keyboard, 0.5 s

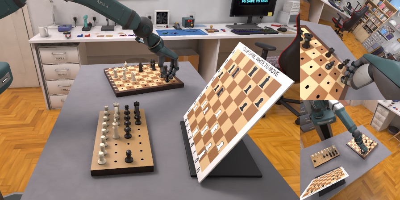R 75 369 943, 0 100 0, 93 0 36, 5, tips 16 36 124, 24 56 125, 7 56 125. Camera 1274, 0 46 89, 100 0 0

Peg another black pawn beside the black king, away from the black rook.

> a2 f6 x5 thumb 0 7 -2 index -1 -3 -1 middle -1 -3 -2
